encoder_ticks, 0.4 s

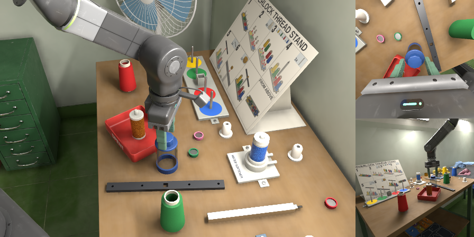R joints 13 37 92 0 51 -126, 500 -168 116, 0 1 -100, -92 -38 0, 53. Torso joints 476. Base. Camera 75 -550 703, 57 46 -68, 63 -78 -1
2198,2472,3098,2053,2624,616,53,476,0,0,2048

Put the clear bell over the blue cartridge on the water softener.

2197,2480,3101,2051,2614,616,53,476,0,0,2048
